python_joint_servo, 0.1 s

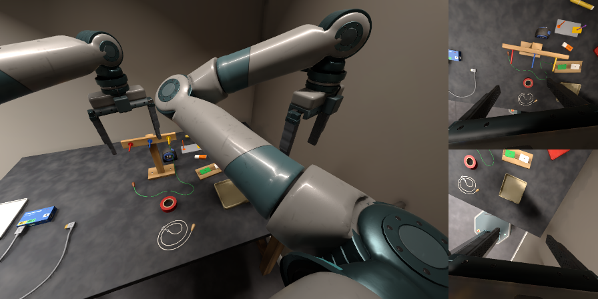R joints 96 -9 52 137 56 111 44, 297 -429 1158, 0 0 -100, 0 -100 0, 128. L joints 107 1 -91 68 106 -96 67, 647 -79 1123, 0 0 -100, 0 -100 0, 128. Torso joints 703. Base. Camera 129 -50 1440, 63 -46 -62, -59 -81 0
right.servo_j([1.673, -0.158, 0.905, 2.390, 0.974, 1.937, 0.763])
right.gripper.move(0.128)
left.servo_j([1.866, 0.022, -1.586, 1.184, 1.844, -1.673, 1.175])
left.gripper.move(0.128)
torso.move(0.703)
base.move(0.000, 0.000, 0.000)

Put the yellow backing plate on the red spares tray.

base.move(-0.021, -0.028, 0.095)
